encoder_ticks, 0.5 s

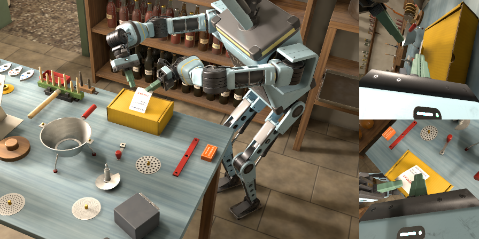R joints 112 24 -65 61 -73 84 -57, 641 -83 186, -4 65 -76, 100 6 0, 0. L joints 121 -8 -110 94 23 -103 -144, 565 -81 136, 95 15 -27, -24 -21 -95, 0. Torso joints 372. Base. Camera 1238 1341 1265, -39 -66 -64, -88 48 5
3317,2316,1313,2746,1214,3000,1404,0,3424,1955,794,3114,2305,879,408,0,372,0,0,2048

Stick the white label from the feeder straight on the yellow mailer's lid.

3273,2267,1261,2757,1146,2937,1429,0,3391,1937,767,3091,2285,883,430,0,372,0,0,2048
